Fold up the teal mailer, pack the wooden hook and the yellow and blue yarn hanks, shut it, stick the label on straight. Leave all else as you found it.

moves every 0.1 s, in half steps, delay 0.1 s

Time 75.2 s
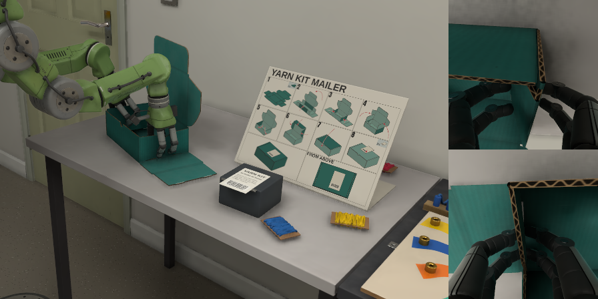C523 R460656601508600506445499583000t518494645i518508646m482507643r482494643e405596539 L428652648540590518444509583028t518520631i518477631m482479630r482533646e336598600

L502536504510500494500
L500534504508500500500
L500532504504500504500
L498540504502500504500
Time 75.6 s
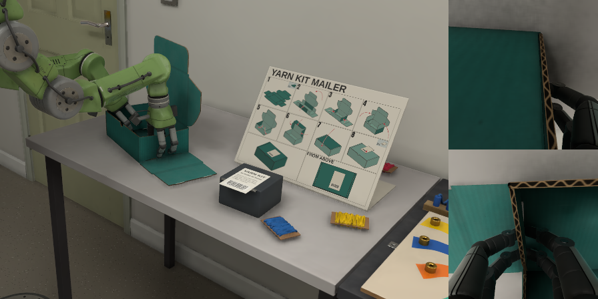C523 R460656601508599506445499583000t518494645i518508646m482507643r482494643e405596540 L428656648545586524444506583029t518521631i518476631m482479630r482533646e333599598

L498542504
L498546504504500500500
L500546504
hold
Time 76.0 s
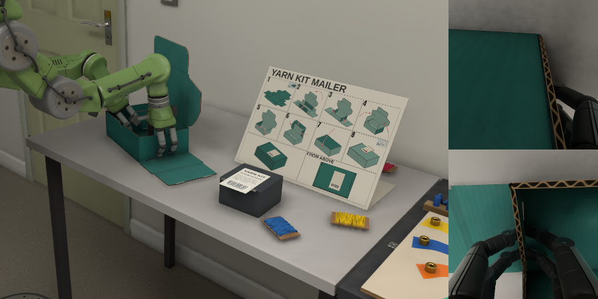C523 R460656601508599506445499583000t518494645i518508646m482507643r482493643e405596540 L428657648542587525444504583027t518521631i518477631m482479630r482533646e334599599

L498542506
L498536506
L498522506
L498508506498504492500
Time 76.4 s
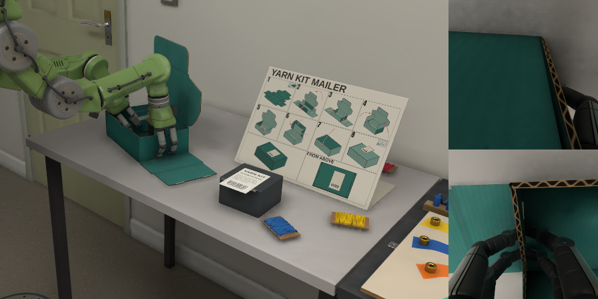C523 R460656601508599506445499583000t518495645i518508646m482507643r482494643e405596540 L428658648540588526443502582027t518521631i518478631m482479630r482533646e335599599

L498496506
L500488506498502492500
L500490506
hold
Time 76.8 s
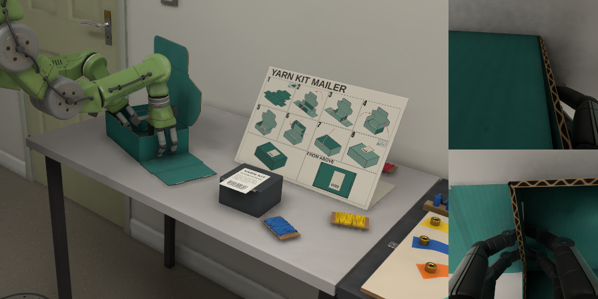C523 R460656601508600506445499583000t518494645i518508646m482507643r482494643e405597539 L428657648542588525444504582029t518521631i518477632m482479630r482533646e333599598

L502502502
hold
hold
hold
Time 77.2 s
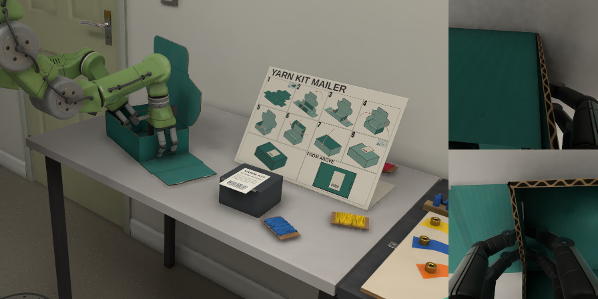C523 R460656601508600506445499583000t518494645i518508646m482507643r482494643e405596539 L428655648544587524444506583028t518521631i518477632m482479630r482533646e333599598

L502504504
hold
L502504504
hold
hold
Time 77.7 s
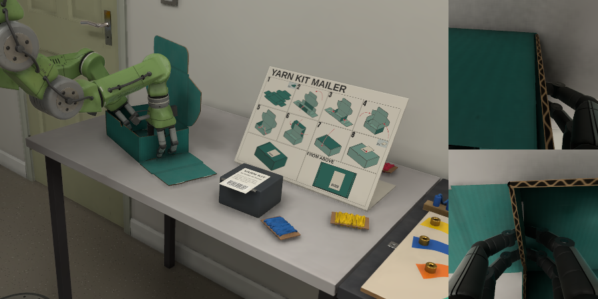C523 R460656601508600506445499583000t518494645i518508646m482507643r482494643e405596539 L428656649544586524444506583028t518521631i518477632m482479630r482533646e333599598

hold
L502500504t500495500i500502499m500505500r500505492
L500496506t500490500m500510500r500500485
Lm500505500r500497486
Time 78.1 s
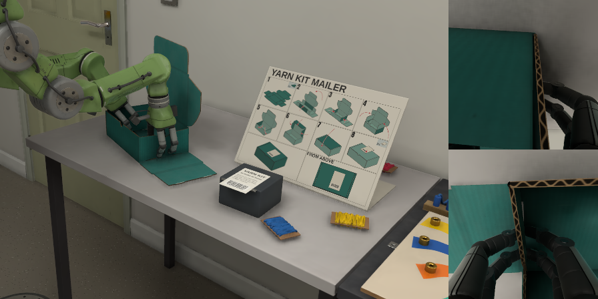C523 R460656601508600506445499583000t518494645i518508646m482507643r482494643e405596539 L427655649544586524444506583025t518518631i518477632m482481631r482534642e333599598

L502502504i500501499m500499499r500493491
L502504504t500507499r500491497
L502504504500500500500r500490499
L502506502r500488500
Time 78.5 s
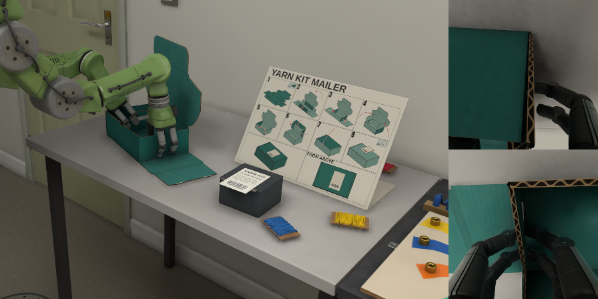C523 R460656601508600506445499583000t518494645i518508646m482507643r482494643e405596539 L427655650544586524444506583022t518516631i518478631m482480631r482525631e332599598

L502506502r500488500
L502506502t500498499i500504499m500505498r500498499
Lt500492496i500513494m500513493r500493494
Lt500487493i500520489m500520488r500487490
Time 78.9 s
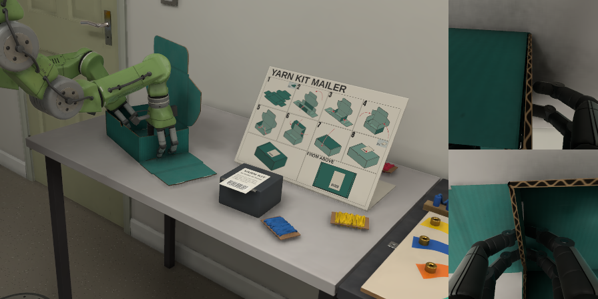C523 R460656601508600506445499583000t518494645i518508646m482507643r482494643e405596539 L427656650544586524444505583023t518519630i518480630m482482630r482515630e332599598

L504504502t500488493i500519489m500520488r500485490
Lt500490496i500514493m500517491r500488494
Li500513494r500487494
Rt500508496i500493499m500491497r500509497
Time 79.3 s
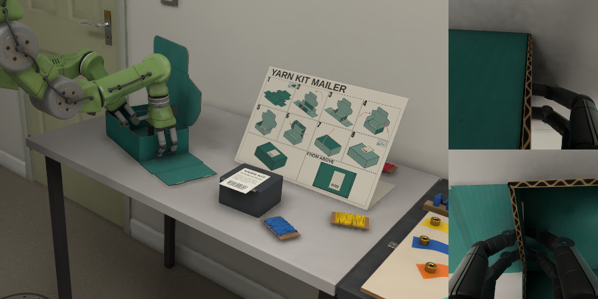C523 R460656601508600506445499583000t518494645i518508646m482507643r482494643e405596539 L427656650544586524444505583006t518511627i518489626m482489627r482510626e332599598

R500532494t500503499i500497500m500497499r500503499 L504510504
R500530494496500502500t500499500i500500501m500501500r500499500 L504518504i500514492m500517489r500487492
R500528494494500504500i500501501m500501500r500499500 L504524504
R502524496494500506500t500499500i500502501m500501500r500499500 L502530504
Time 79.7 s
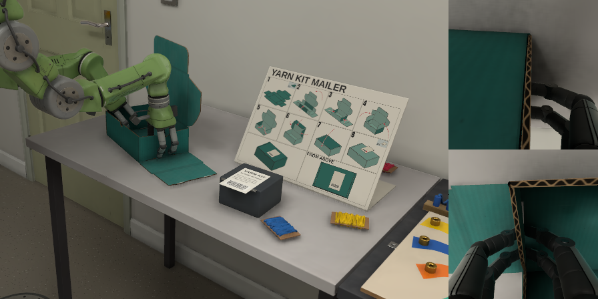C523 R460656601507600506445499583000t518493645i518508646m482509644r482492643e405596540 L427656650545586525445505583005t518511627i518489626m482489628r482510626e332599598

R502520496
R502516496496500504500t500487503i500514503m500501496r500499496 L500528502
R502514496494498504500t500479504i500521504m500502493r500497494
R502510498494498504500t500477504i500524504m500502493r500497493
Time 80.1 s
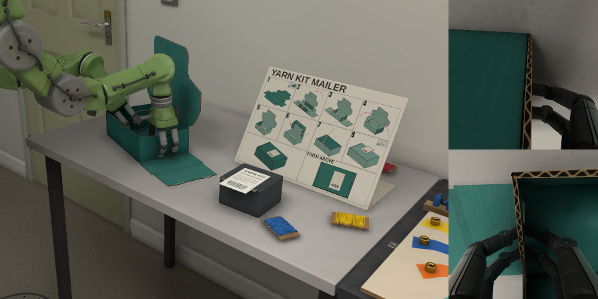C523 R460656601504600504445499583002t518491645i518509645m482509643r482491642e407595541 L427656650545586525445505583006t518511627i518489626m482489628r482510626e332600598

R500508500496500504500t500479503i500524503m500502497r500498497
R502506500498500504500t500484502i500520503m500501501r500499501
R502500500498500502500i500516502
R502488502498500502500t500496501i500511502
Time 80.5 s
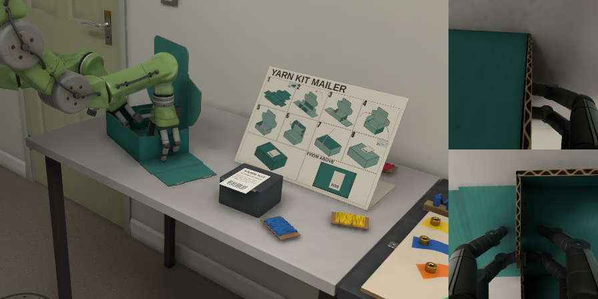C523 R460656600500600501444500583047t518467648i518530648m482511638r482489637e409594543 L427656650545586525445505583006t518511627i518489626m482489628r482510626e332600598

R502460504t500507500i500505501
R502432506t500507499i500497499m500501498r500499498
R496416516502500500500t500506497i500492499
R487414534504500504500t500503495i500491496m500502498
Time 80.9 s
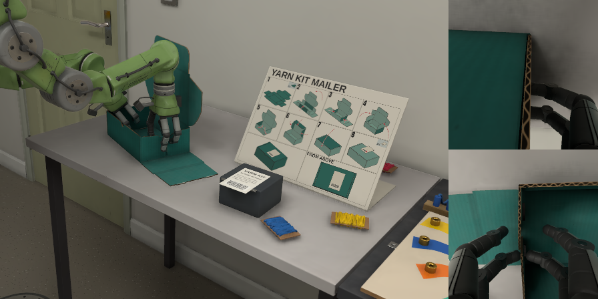C523 R460646601500600501444500583049t518471648i518536649m482511637r482488637e409593543 L428656650545586525445505583006t518511627i518489626m482489627r482510626e332600598

R476436563506500506500t500502494i500494495m500502499r500498499
R466464587510500510500t500495495i500502494m500506497r500494497
R461480599512500512500t500493495i500506494m500510497r500489496
R461482603514500510500t500493494i500506493m500515496r500485496
